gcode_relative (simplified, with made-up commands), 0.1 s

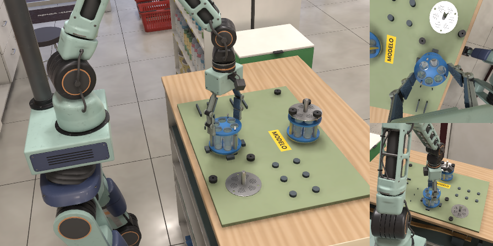R 434 -14 107, 0 0 -100, -86 -50 0, 98. Base. Camera 148 -1032 832, 13 82 -56, 98 -20 -7

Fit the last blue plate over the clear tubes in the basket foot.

G91 G1 X0.0 Y0.0 Z-2.7 A0.0 B0.0 C0.0 S89.4
